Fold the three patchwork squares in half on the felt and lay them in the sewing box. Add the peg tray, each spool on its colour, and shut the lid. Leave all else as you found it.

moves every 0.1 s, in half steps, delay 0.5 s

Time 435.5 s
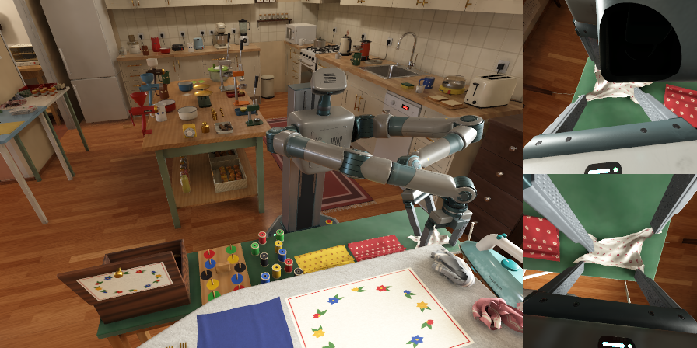C532 R661713439500600501598500522121e584639474 L660707457529586458419499442113e713631524

L498524501
L498522501
L498518501500500500497
L498520501501500502496
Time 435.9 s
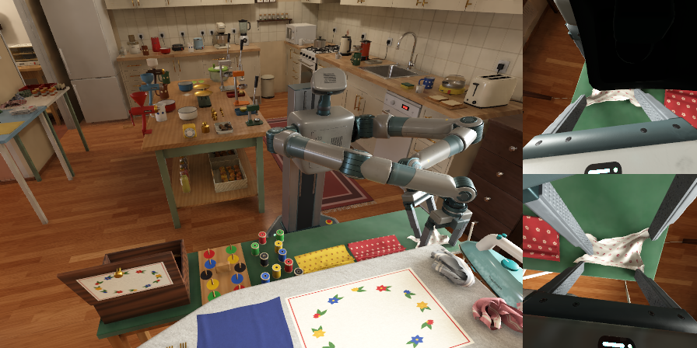C532 R661713439500600501598500522121e584639474 L660709455529585455417499445113e713632524

hold
R499512498499498498500 L497518502502502503500e504506502
L498518504502504503500e506506506
L496520505503506505500e507506507
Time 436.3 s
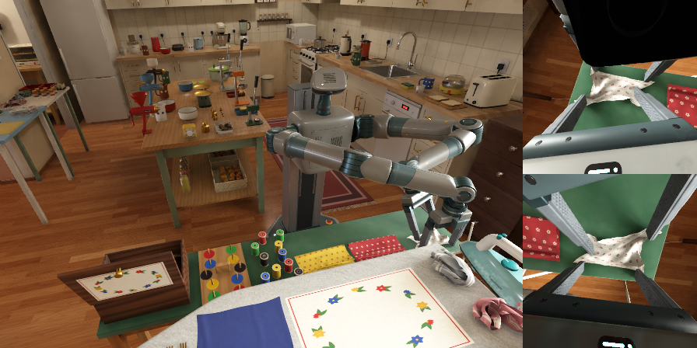C532 R661713439500600500598500522121e584639474 L660711455530584455417500445113e713634523

L494520506503508505500
L494520509503508505503
L492520510503510505500
L493520511505510504500
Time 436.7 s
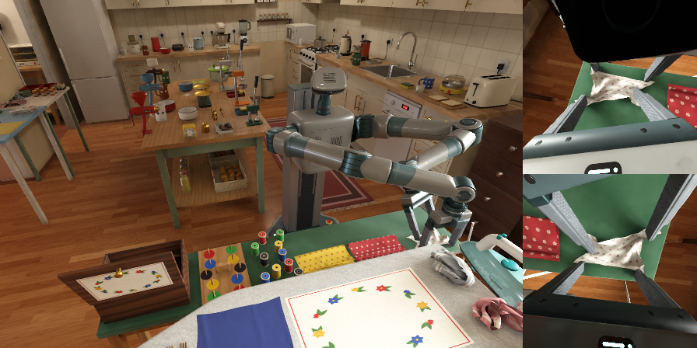C532 R661713439500600500598500522121e584639474 L660711455530584455417500445110e713634523

L491520513506510506497
L492520514506510506500
L491520515506510506500
L489520516506508506500
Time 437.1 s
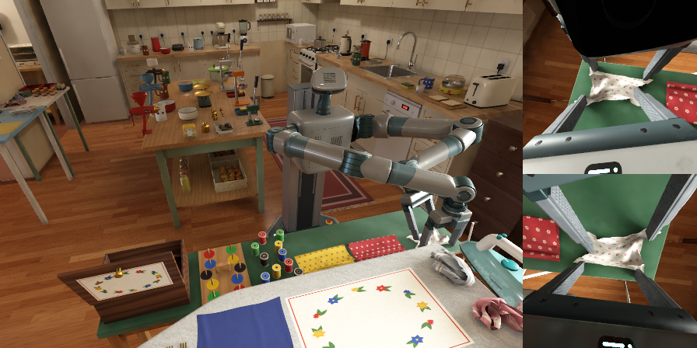C532 R661713439500600500598500522121e584639474 L660711455528584454415500448112e713633524

L489520516506508506500
L489520516506508506500
L489520516506506506503
L491520515508506505500
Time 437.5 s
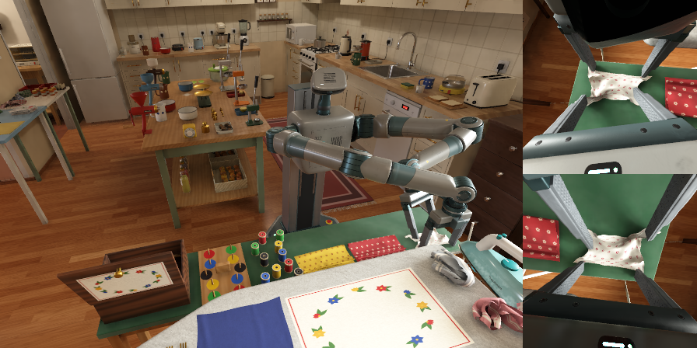C532 R661713439500600500598500522121e584639474 L659711456525584453412500453110e714633526

L491520515508504505500
L492520517508506505500
L490520518
L490520518508506505500
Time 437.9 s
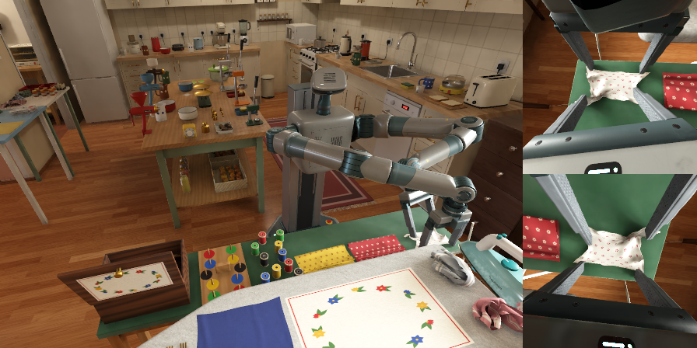C532 R661713439500600500598500522121e584639474 L658711457523585452410500457110e716633527

L490520518508506505500
L490520518509506506500
L491520520509506506500
L491520520
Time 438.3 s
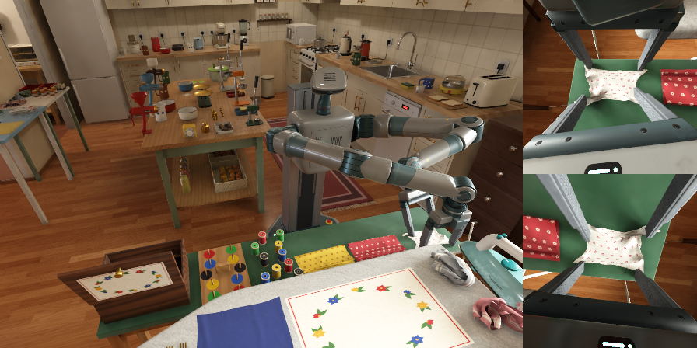C532 R661713439500600500598500522121e584639474 L658711458521585452408500460113e716633528

L491520520508504505503
L490520518508504505500
L490520518508506505500
L492520517508506505500
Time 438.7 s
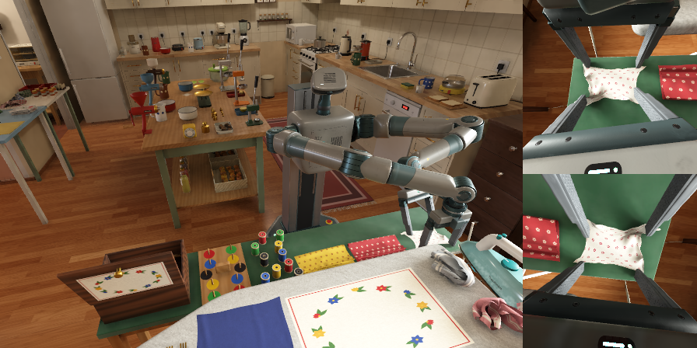C532 R661713439500600500598500522121e584639474 L657711460519586452407500463113e717633529

L490520518508506505500
L490520518
L490520518508504505500
L490520518510504505500
